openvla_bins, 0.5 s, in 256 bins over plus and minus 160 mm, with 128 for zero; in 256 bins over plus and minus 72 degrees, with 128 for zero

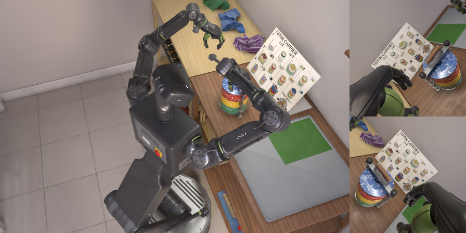R 283 -139 1513, 2 61 79, 80 -49 35, 42, tips 15 18 125, 23 75 125, 6 75 125, -10 40 66, -22 39 60. L 196 -362 1688, 4 60 80, -100 -3 7, 42, tips 15 -18 124, 24 -75 125, 6 -75 125, -10 -40 66, -21 -39 59. Base. Camera 2286, -4 -60 -80

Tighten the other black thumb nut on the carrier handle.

128 128 127 128 128 128 111 128 128 128 128 128 128 128 128 128 128 128 128 128 128 128 128 127 128 128 128 128 111 128 128 128 128 128 128 128 128 128 128 128 128 128 128 128 128 128 128
